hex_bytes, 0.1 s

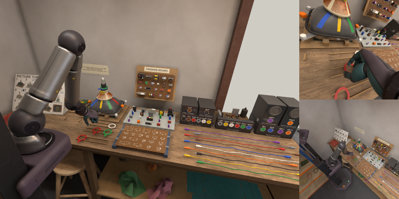R -372 638 858, -19 98 10, 73 7 68, 11, tips 15 28 124, 16 65 125, 6 43 74, -10 40 66, -21 39 59. Base. Camera 708, 1 46 89, 100 -3 0

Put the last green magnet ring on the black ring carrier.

76086E7E779481A96BDFC800800800800800800800800800800800800800800800800800800
